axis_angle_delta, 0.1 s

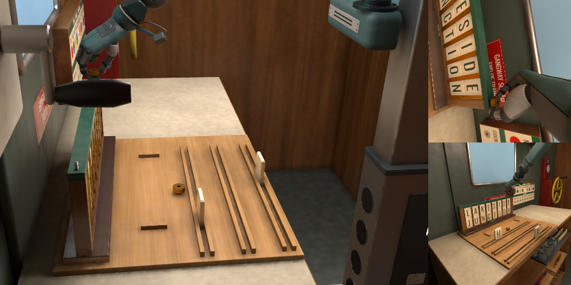R 130 762 207, 42 23 -88, -47 88 1, 14, tips 15 26 124, 16 67 125, 7 44 74. Base. Camera -1088 667 597, 89 -15 -43, -15 -99 3

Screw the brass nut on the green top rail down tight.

position: 0.0 -0.1 -0.1; rotation: 0.31 -0.69 0.66 6.1; gripper: 1.3; thumb: 0.0 -0.1 0.0; index: 0.0 -0.3 0.0; middle: 0.0 0.0 0.0
base: 0.0 0.0 0.0
